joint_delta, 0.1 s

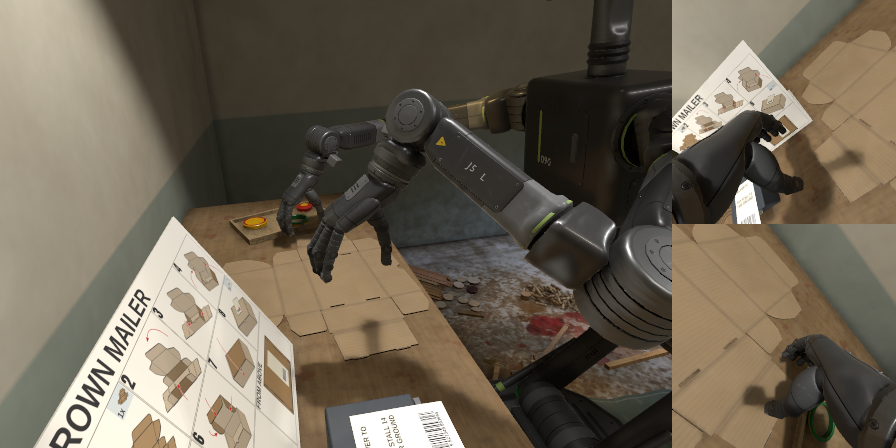R joints 78 45 -73 80 70 -66 16, 597 -257 856, -17 -5 -98, 93 31 -17, 77, tips 15 3 125, 21 93 126, 4 97 125, -12 94 122, -28 95 107. L joints 73 43 -49 107 55 -98 47, 526 210 982, -8 0 -100, -100 1 8, 77, tips 15 -3 125, 21 -93 126, 4 -97 125, -12 -93 122, -28 -95 107. Torso joints 248. Base. Camera 595 757 1277, -7 -92 -39, -99 10 -6

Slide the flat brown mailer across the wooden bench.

R500500500501500500500497t500500500i500498500m500495500r500498500l501498501 L463470472481460530513497t500500500i500502500m500505500r500502500l500502501 B500500500
